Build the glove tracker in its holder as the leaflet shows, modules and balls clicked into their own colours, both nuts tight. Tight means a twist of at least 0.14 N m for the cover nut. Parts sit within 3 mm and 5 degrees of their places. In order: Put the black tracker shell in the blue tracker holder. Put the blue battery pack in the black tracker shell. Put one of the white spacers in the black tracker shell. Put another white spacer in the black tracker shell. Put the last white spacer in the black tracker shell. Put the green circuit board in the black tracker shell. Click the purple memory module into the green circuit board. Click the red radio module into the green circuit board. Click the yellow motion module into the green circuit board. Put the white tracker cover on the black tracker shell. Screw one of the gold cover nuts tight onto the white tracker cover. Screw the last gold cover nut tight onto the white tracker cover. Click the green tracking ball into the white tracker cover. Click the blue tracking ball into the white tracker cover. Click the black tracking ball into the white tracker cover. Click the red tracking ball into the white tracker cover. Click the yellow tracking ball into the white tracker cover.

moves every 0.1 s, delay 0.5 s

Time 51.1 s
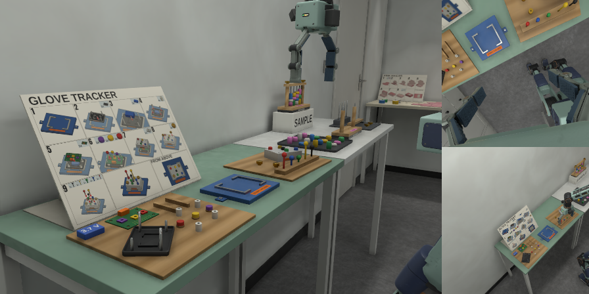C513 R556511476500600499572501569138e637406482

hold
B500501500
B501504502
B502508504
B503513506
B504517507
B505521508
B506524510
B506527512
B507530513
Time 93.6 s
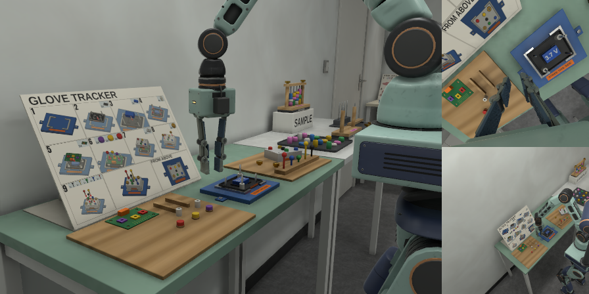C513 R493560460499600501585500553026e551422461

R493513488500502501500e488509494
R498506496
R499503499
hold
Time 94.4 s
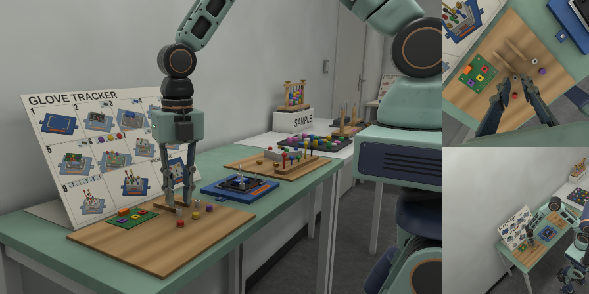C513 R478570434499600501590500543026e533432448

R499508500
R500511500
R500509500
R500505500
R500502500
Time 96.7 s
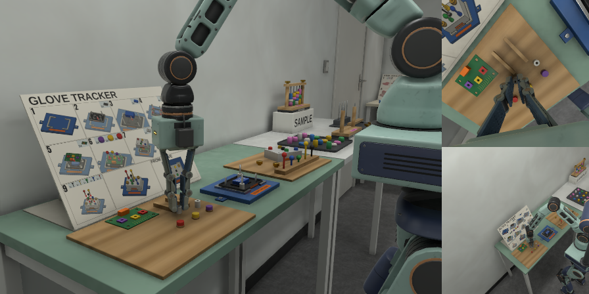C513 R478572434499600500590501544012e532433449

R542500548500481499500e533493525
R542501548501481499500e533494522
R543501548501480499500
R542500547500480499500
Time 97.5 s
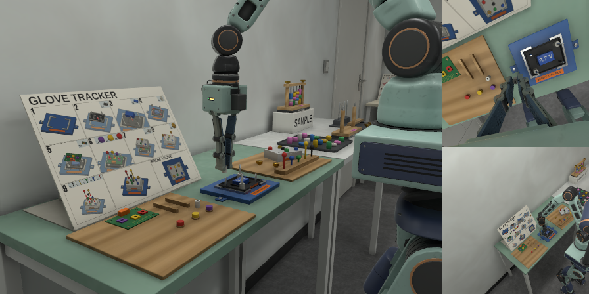C513 R504559465499600500563501578012e560420465

R504516506501498500500
R501513501
R500507500
R500503499
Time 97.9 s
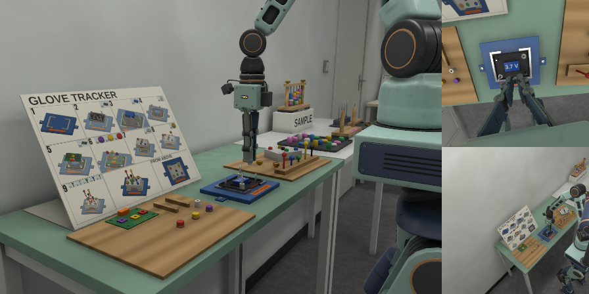C513 R521559484499600499540501591012e574419473

R500501500
hold
hold
hold
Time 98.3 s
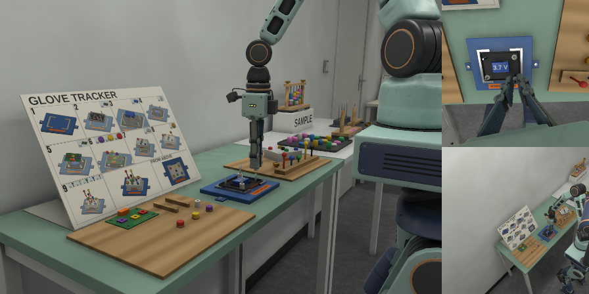C513 R524565488499600499536501593012e573422477

hold
R500501499
R500503499
R500505500
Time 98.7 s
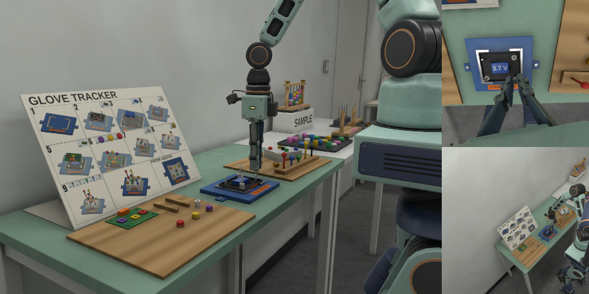C513 R524566488499600499536501593012e572422478

R500505500
R499505500
R500505500
R500505500
R500505500
R500505500
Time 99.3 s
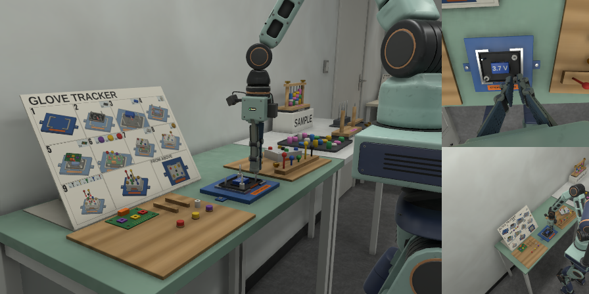C513 R524567488499600499536501593012e572423478

R500505500e498504505
R500505500
R500505500
R499505500
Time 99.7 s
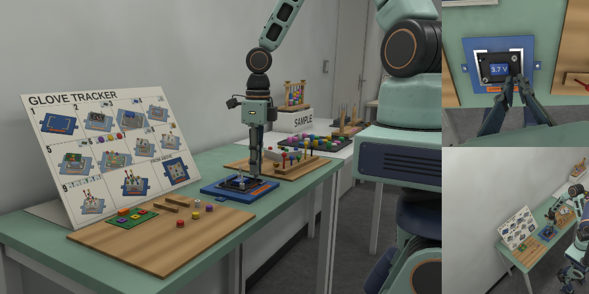C513 R524569488499600499536501593012e570424479

R499504500
R500502500
R500500500
hold
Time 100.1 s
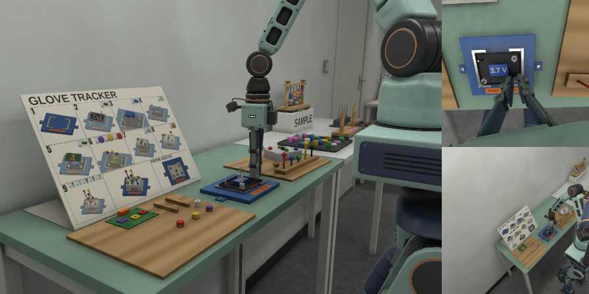C513 R524571488499600499536501593012e569426481

hold
hold
hold
hold
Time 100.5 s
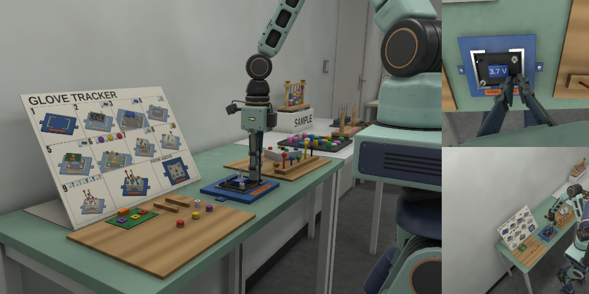C513 R524573488499600499536501593012e568426481

R500500500500500500515
R500500500500500500509
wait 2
R500499500
R500495500
R500488500
R500478499
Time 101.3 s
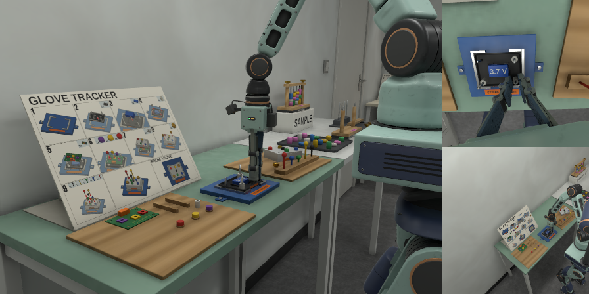C513 R523573488499600499536501593021e568426481

R499471498500499500505
R493478491
R484489483500498500500
R473496472500496499500
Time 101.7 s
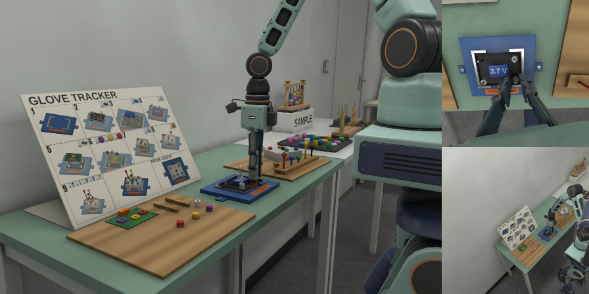C513 R523571488499600499536501593021e568426481

R466499463500495500500
R462500457500495500500e471506492
R460501455500495500500
R459503456500494501500
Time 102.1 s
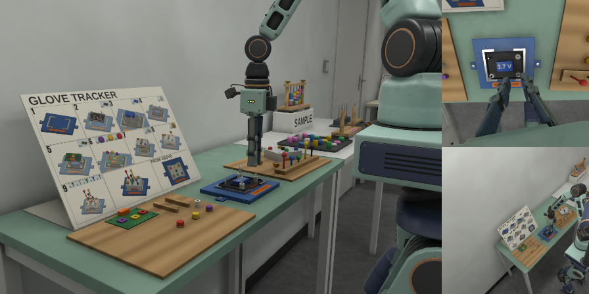C513 R522561485499600500535501594026e574420475

R460506456499494501500
R465514462499495501500
R471522468500496501500
R482520480
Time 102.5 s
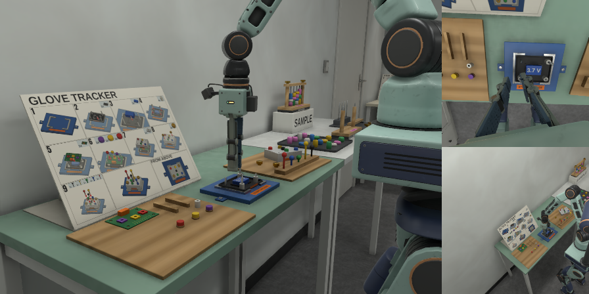C513 R507561469500600500528500596026e564421471

R491513489500499501500
R497506497
R499503500
hold
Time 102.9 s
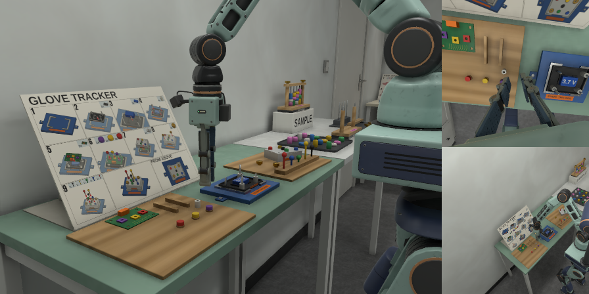C513 R491565451499600500520501598026e548427466

hold
hold
R500504500
R500508500
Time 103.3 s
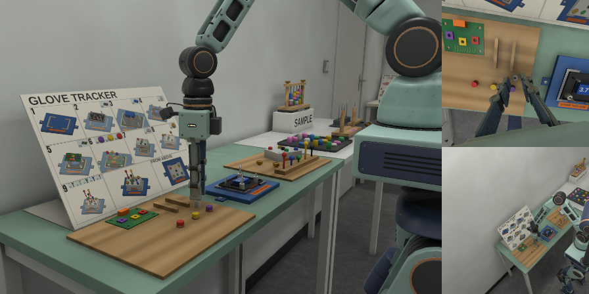C513 R487571446499600500519500598026e540431464

R499510500499500500500
R499509499
hold
hold
hold
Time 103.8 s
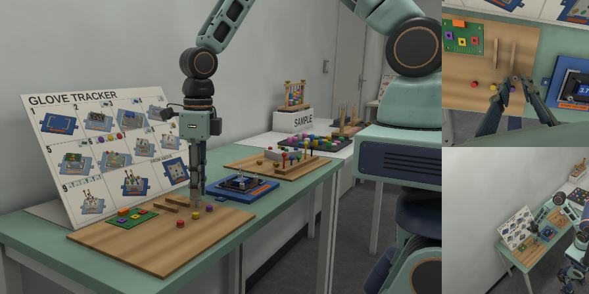C513 R487571446499600500519501598026e540432464

R501500500500500500474
R500501500
hold
hold
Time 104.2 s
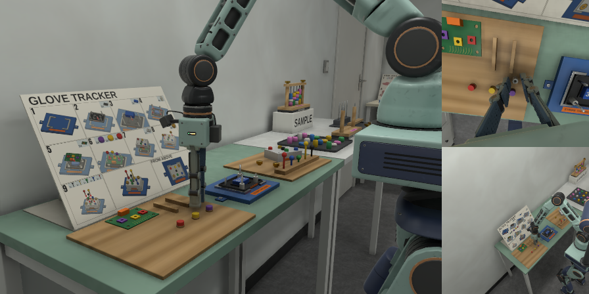C513 R487575446499600499519501598026e538434464

hold
hold
hold
hold
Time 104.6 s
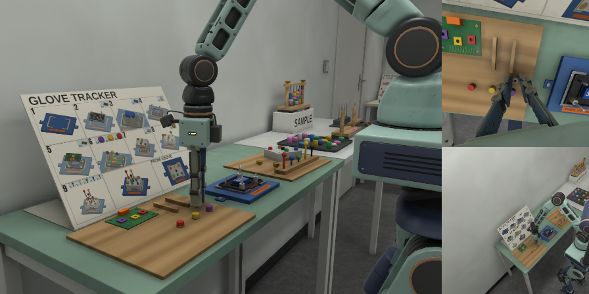C513 R487575446499600499519501598015e538434464

R500495500
R501489501e508495503
R504477506500499500500e518488505
R506467513e526482506
